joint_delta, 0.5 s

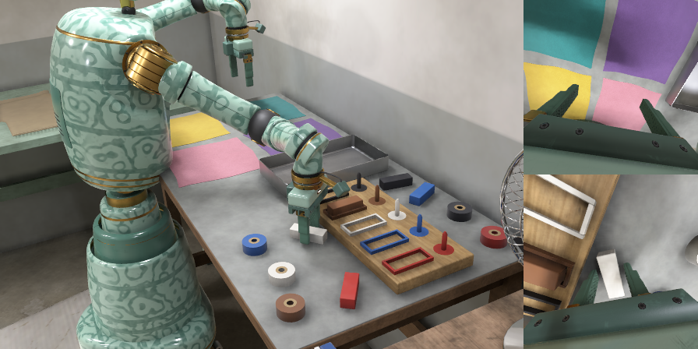R joints 66 17 84 91 76 134 81, 306 -643 17, -1 0 -100, -78 -63 1, 46. L joints 115 7 -88 102 -112 110 -120, 411 -37 201, 0 0 -100, 0 -100 0, 110. Torso joints 253. Base. Camera -167 -1555 689, 34 83 -45, 91 -41 -8

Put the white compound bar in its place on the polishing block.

R513500497505482504491454 L500500500500500500500500
